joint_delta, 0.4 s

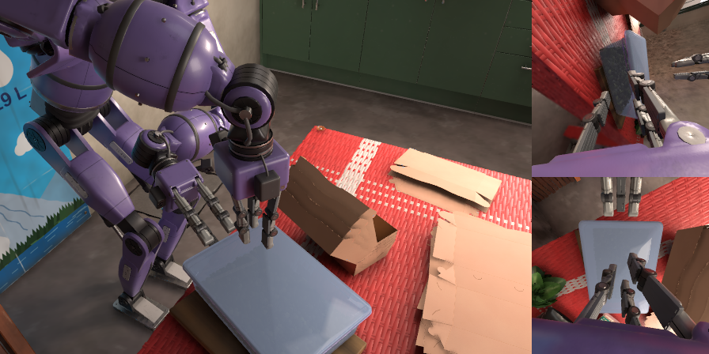R joints -31 142 45 82 124 -67 56, 624 -329 930, -1 0 -100, 58 81 -1, 16. L joints 67 8 -70 103 -31 -78 -21, 507 -278 815, 86 -38 -34, 31 -14 94, 40. Torso joints 359. Camera 880 -789 1459, -35 70 -62, 89 45 0

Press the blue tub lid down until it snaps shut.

R352541572399489545456500 L500500500501499499500500
